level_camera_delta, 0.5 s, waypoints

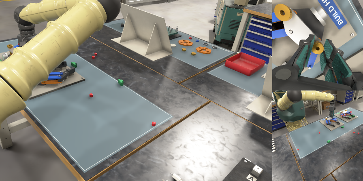R -453 565 1052, 1 100 0, -97 1 25, 24. Base. Camera 648, 5 54 84, 100 -9 0

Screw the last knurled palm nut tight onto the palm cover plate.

R497500500501621500476 B500500500
